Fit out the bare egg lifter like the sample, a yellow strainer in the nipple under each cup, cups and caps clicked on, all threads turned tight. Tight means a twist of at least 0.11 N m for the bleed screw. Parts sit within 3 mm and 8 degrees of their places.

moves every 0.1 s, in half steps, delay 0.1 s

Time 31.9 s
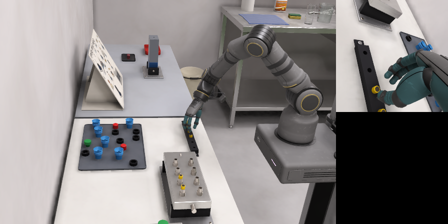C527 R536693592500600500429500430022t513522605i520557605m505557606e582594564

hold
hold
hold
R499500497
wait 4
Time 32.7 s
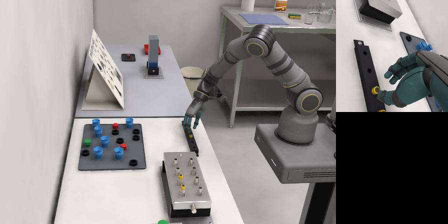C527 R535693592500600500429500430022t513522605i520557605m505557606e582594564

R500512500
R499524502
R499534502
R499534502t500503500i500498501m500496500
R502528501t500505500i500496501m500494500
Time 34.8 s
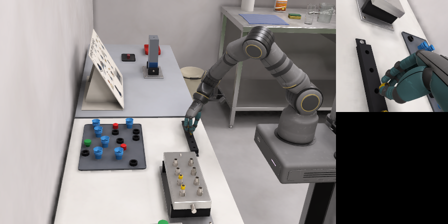C527 R536694591500600501430500428005t514530604i520546606m506548605e582594563

R500418389499474497500
R500432374499474497500t500511497i499495498m499493498
R501444366500472500500t500512496i498494498m499493497
R500456361500472500500t500514495i498494497m499492496
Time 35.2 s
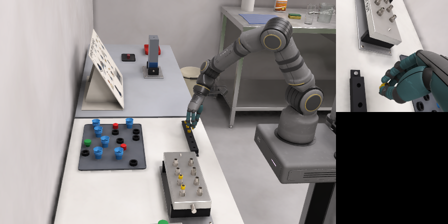C527 R535680575500600500440500420004t514530604i520546606m506548606e594585557

R499464359500472500500
R499470357498474499500t499509497i499496499m500494498
R499474357498474499500
R500480355498474499500
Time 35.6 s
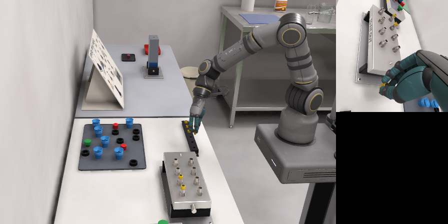C527 R535673552500600501454501411004t514530604i520546605m505547606e604580554

R500484355500472500500i499495498m500494497
R498488355500472500500
R500492355498472499500
R500496355498474499500
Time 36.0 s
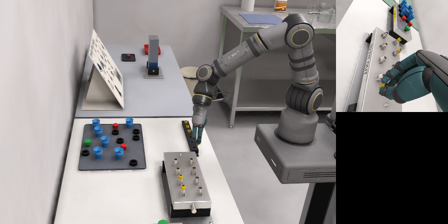C527 R535670528500600501468501405004t513529604i520546606m506547606e606580549

R500500355498474499500
R500506355497474501500
R500510355497472501500
R500516368497476501500t500512496m499493496
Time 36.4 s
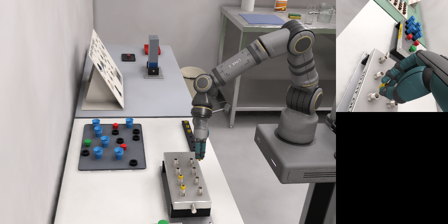C527 R535670504501600501482501402004t513529604i520546605m506547606e603584541

R500520389500480500500t500513495i499495498
R499518424500488500500t500514495m499492496
R501512458
Rt499509497i499497498m500494497
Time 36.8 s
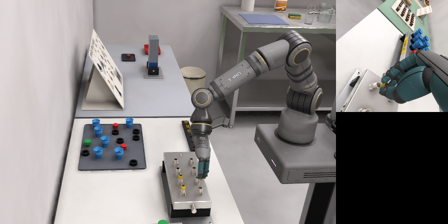C527 R535673484500600501495501400004t514530604i520546605m505547606e599590533

hold
Ri499496499
hold
hold
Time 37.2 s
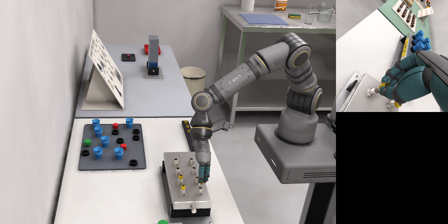C527 R535674482500600501495501400004t514530604i520546605m506547606e599591532

hold
R497498503
hold
R498498506
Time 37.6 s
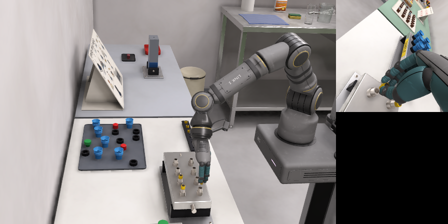C527 R535674482500600501495501400004t513530604i520546606m506547606e599591532

hold
hold
hold
hold
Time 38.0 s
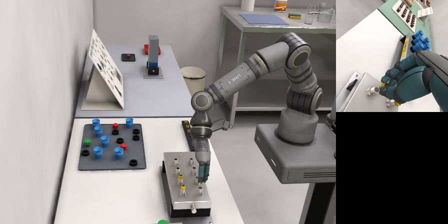C527 R535674483500600501495501400004t513530604i520546606m506547606e599591532

R498508499
R498516499
R498520499
R498518499
R499518502e497510489
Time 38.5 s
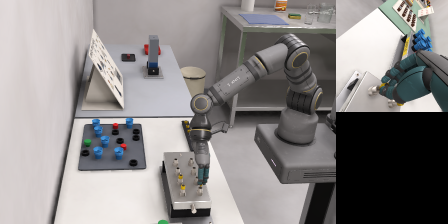C527 R535676482500600501495501400004t513530604i520546606m506547606e598591531

R499518502
hold
hold
Rt499511496m499493497
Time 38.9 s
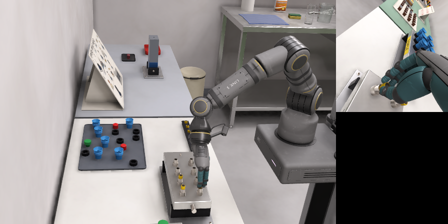C527 R535678482500600500495500400004t513530604i520546606m506547605e598593530

Rt499513496i499495498
Rm499492497
hold
R499506502
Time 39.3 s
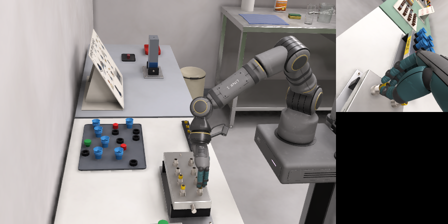C527 R535678482500600500495500400003t513530604i520545605m505547606e598593530

R499510502m500492496
R499514502
R499518502
R499520502
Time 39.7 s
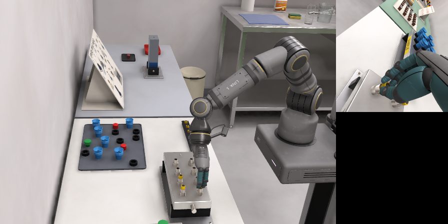C527 R535679482500600500495500400003t513530604i520545605m505547605e597593530

R499524502
R499524502
hold
hold
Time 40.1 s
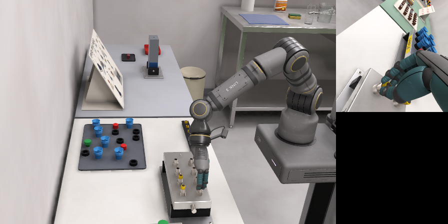C527 R535680482500600500495500400003t513530604i520545605m505546604e597594529

Rt501514495i498495498m500494498
hold
hold
R499510502t500507498i500497499m500497499
R499504502t499500500i501500500m500500501
